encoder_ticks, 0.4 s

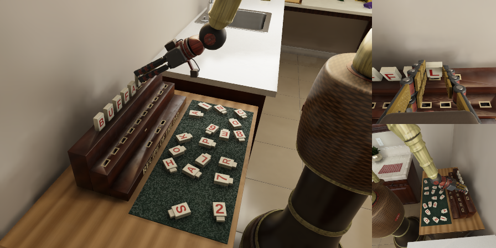R joints -28 36 24 103 11 -38 -3, 695 326 203, 76 29 -58, 35 -94 -1, 32. Torso joints 412. Camera 76 970 645, 45 -67 -60, -81 -59 5
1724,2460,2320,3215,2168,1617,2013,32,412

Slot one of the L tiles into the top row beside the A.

1724,2470,2325,3208,2166,1610,2015,23,412
